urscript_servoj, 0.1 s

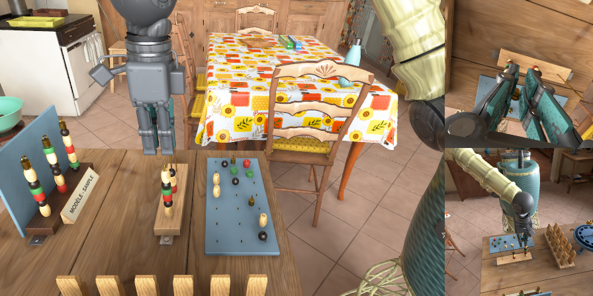R joints 150 27 34 108 -42 -65 46, 674 -154 171, -1 -1 -100, -6 -100 1, 12. Torso joints 466. Camera 613 266 427, -10 -84 -54, -100 9 4
servoj([2.6259, 0.4639, 0.5888, 1.8890, -0.7264, -1.1393, 0.8070])
rq_move(228)
set_torso([0.466])

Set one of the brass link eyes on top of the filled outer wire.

servoj([2.6044, 0.4379, 0.6025, 1.8683, -0.7174, -1.1228, 0.8155])
rq_move(254)
